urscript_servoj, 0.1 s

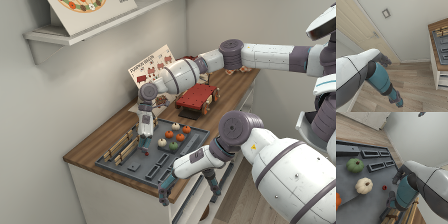R joints 111 9 -101 65 126 -53 -85, 783 209 47, 22 14 -97, -51 86 0, 15, tips 24 34 133, 26 83 135, 9 55 93. L joints 127 118 -82 144 70 -85 58, 378 538 269, 1 0 -100, -83 -56 -1, 119, tips 21 14 152, 30 -130 154, 6 -130 154. Torso joints 459. Base. Camera 120 1052 897, 44 -72 -53, -87 -49 -6
servoj([1.9421, 0.1517, -1.7691, 1.1337, 2.2051, -0.9214, -1.4793]) # right
rq_move(223) # right
set_thumb([0.024, 0.034, 0.133]) # right
set_index([0.026, 0.083, 0.135]) # right
set_middle([0.009, 0.055, 0.093]) # right
servoj([2.2131, 2.0648, -1.4304, 2.5095, 1.2161, -1.4895, 1.0092]) # left
rq_move(0) # left
set_thumb([0.021, 0.014, 0.152]) # left
set_index([0.030, -0.130, 0.154]) # left
set_middle([0.006, -0.130, 0.154]) # left
set_torso([0.459])
set_base([0.000, 0.000, 0.0000])

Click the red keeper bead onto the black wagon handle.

servoj([1.9245, 0.1584, -1.7721, 1.1496, 2.1891, -0.9034, -1.4759]) # right
rq_move(224) # right
set_thumb([0.024, 0.033, 0.133]) # right
set_index([0.026, 0.082, 0.135]) # right
set_middle([0.009, 0.054, 0.092]) # right
set_base([0.000, 0.000, 0.0001])
